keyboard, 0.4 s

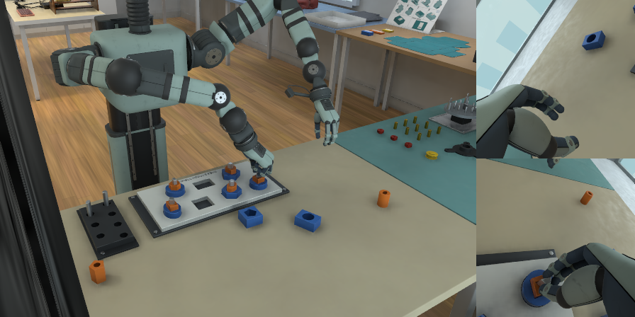R 65 627 1059, -13 92 37, 94 23 -25, 3, tips 13 31 104, 20 49 106, 5 46 105, -9 32 51. L 260 571 1158, -1 100 0, -42 0 91, 34, tips 13 -16 105, 20 -63 106, 5 -63 106, -8 -34 55. Base. Camera 698, 1 49 87, 100 -1 0

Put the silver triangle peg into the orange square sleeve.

R> f3 e4 x3 ring 0 -1 1
